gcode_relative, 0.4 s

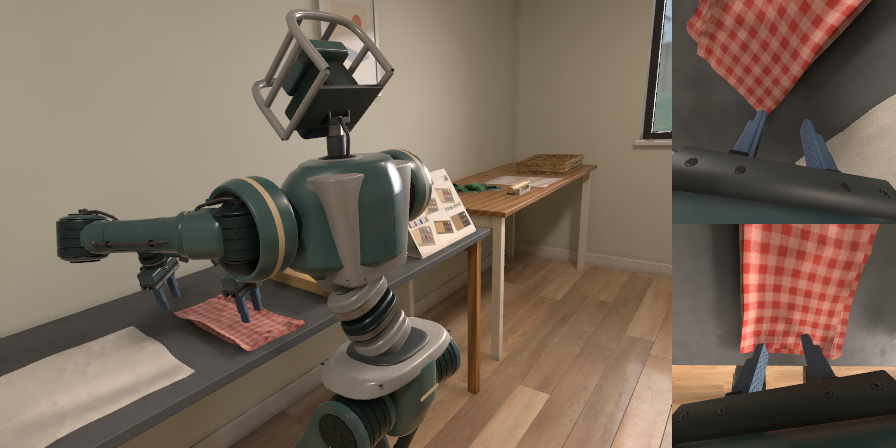R 294 72 872, 3 -14 -99, 34 -93 14, 43. L 555 157 872, 12 -22 -97, -46 85 -25, 44. Base. Camera -569 630 1336, 68 -69 -25, -73 -68 -8

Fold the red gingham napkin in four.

T1 G91 G1 X15.5 Y-35.3 Z1.0 A2.7 B1.3 C14.2 S43.4
T2 G91 G1 X-18.5 Y-0.6 Z0.7 A1.4 B3.9 C12.8 S43.9
